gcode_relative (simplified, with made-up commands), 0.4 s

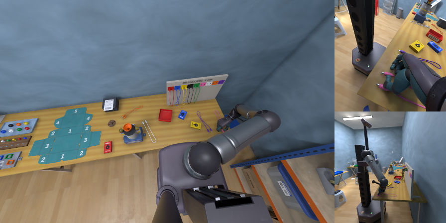R 307 -352 0, -32 -6 -95, -12 99 -2, 10, tips 20 29 106, 17 65 108, 6 44 74, -10 40 66, -22 40 60. Base. Camera 8 145 902, 51 -5 -86, -10 -99 0

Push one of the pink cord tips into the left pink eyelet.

G91 G1 X10.5 Y0.9 Z-1.9 A0.0 B0.0 C0.0 S2.5
M100 (thumb) 0.0 5.5 -0.1
M100 (index) 0.9 -4.8 -0.3
